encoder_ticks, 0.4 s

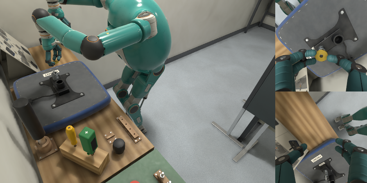R joints 86 63 -38 119 97 -112 -78, 417 -188 989, 0 0 -100, -89 46 0, 75, tips 0 -47 145, 12 46 147, -12 46 146. L joints 104 47 -63 93 -89 100 126, 511 81 956, 0 1 -100, 54 84 1, 24, tips 0 22 130, 12 -19 130, -12 -19 130. Torso joints 425. Base. Camera 552 987 1523, -38 -63 -68, -87 49 4
3031,2767,1613,3404,3151,771,1162,75,0,-47,145,12,46,147,-12,46,146,3229,2581,1330,3107,1038,3180,3485,24,0,22,130,12,-19,130,-12,-19,130,425,0,0,2048

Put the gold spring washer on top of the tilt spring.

3031,2768,1613,3403,3151,771,1162,75,0,-47,146,12,46,147,-12,46,146,3223,2528,1305,3016,1000,3153,3438,9,0,19,128,12,-16,129,-12,-16,129,425,0,0,2048
